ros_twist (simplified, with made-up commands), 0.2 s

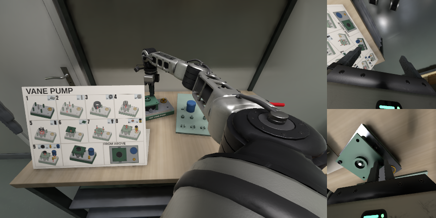R 523 -510 109, -1 0 -100, 48 -87 -1, 15. L 402 39 288, 0 0 -100, 0 100 0, 110. Base. Head -52 36. Camera 94 -69 438, 50 -64 -59, -79 -62 0

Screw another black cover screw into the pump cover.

right_twist: {linear: {x: 0.000, y: 0.000, z: 0.000}, angular: {x: 0.03, y: -0.03, z: 2.24}}
right_gripper: {position: 0.015}
left_twist: {linear: {x: 0.000, y: 0.000, z: 0.000}, angular: {x: 0.00, y: 0.00, z: 0.00}}
left_gripper: {position: 0.110}
cmd_vel: {linear: {x: 0.000, y: 0.000}, angular: {z: 0.00}}
head: {pan: 0.00, tilt: 0.00}
